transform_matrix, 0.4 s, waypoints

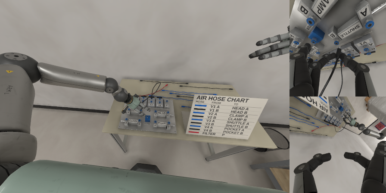R 562 -389 1361, 20 76 -62, -70 55 46, 30, tips 0 -25 129, 23 101 131, 0 23 131, -23 103 129. L 539 84 967, 34 -36 -87, 70 72 -3, 8, tips 0 14 145, 23 -77 145, 0 -11 146, -23 -77 145. Base. Head 6 49. Camera 133 5 1555, 65 7 -76, 10 -99 0
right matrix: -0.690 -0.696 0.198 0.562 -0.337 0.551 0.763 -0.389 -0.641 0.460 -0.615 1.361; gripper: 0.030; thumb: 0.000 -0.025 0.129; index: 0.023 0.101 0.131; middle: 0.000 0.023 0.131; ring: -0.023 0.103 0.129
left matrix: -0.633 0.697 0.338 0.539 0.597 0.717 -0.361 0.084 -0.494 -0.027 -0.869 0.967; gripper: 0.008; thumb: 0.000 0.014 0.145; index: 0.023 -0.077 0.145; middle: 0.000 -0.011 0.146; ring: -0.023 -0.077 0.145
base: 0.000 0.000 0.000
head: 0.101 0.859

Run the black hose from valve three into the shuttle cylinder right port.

right matrix: -0.690 -0.697 0.198 0.562 -0.338 0.552 0.763 -0.388 -0.640 0.459 -0.616 1.361; thumb: 0.000 -0.026 0.129; index: 0.023 0.103 0.129; middle: 0.000 0.023 0.130
left matrix: -0.636 0.701 0.323 0.533 0.538 0.703 -0.466 0.081 -0.554 -0.122 -0.824 0.961; gripper: 0.000; thumb: 0.000 0.007 0.142; middle: 0.000 -0.001 0.142
head: 0.102 0.856
